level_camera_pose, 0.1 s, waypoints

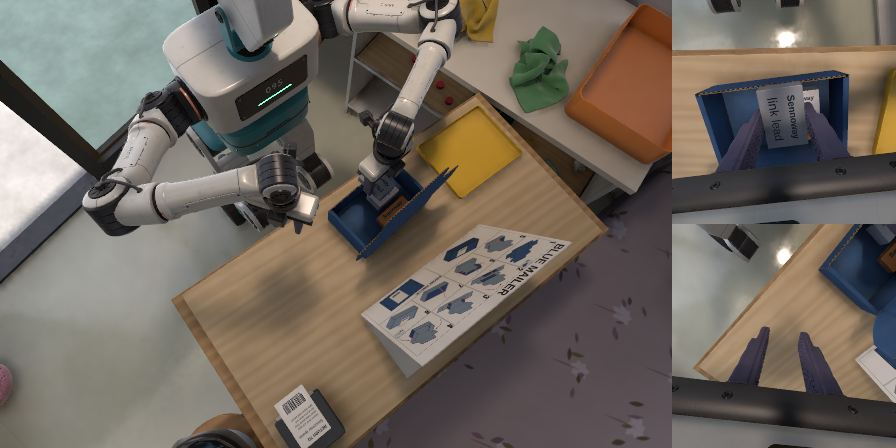R -65 891 281, 0 100 0, 95 0 -30, 40. L 151 980 424, 0 100 1, 72 -1 69, 53. Base. Camera 1113, 4 95 30, 100 -5 0
R484723320500600500595500470040 L538745356500600501572499569053 B500500500

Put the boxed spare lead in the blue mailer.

R484723320500600499595500469040 L529746340500600500573500568043
